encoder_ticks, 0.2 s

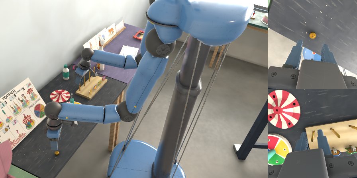R joints -4 0 98 -6 -84 22, 490 -207 94, 25 -8 -97, -31 -95 0, 26. L joints 12 8 90 2 -96 -6, 482 291 92, 2 -3 -100, 9 -100 3, 46. Torso joints 721. Base. Camera 162 1113 1141, -1 -78 -62, -99 -8 12
2000,2046,3162,1983,1095,2303,26,2179,2136,3067,2067,951,1976,46,721,0,0,2048

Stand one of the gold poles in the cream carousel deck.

1999,2046,3129,1983,1128,2306,26,2179,2136,3068,2067,951,1975,46,721,0,0,2048
